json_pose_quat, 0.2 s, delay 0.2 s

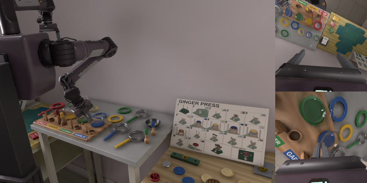R 300 -174 62, 30 -23 -93, 73 -56 38, 6. L 567 185 496, 0 0 -100, 0 100 0, 110. Base. Camera -748 -776 636, 91 26 -33, 25 -97 -7
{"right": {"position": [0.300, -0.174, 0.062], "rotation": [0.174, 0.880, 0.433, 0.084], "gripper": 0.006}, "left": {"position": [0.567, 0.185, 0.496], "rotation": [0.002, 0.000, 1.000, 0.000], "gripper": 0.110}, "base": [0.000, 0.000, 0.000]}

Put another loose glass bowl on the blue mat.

{"right": {"position": [0.300, -0.174, 0.053], "rotation": [0.174, 0.880, 0.433, 0.085], "gripper": 0.024}, "left": {"position": [0.566, 0.185, 0.496]}}
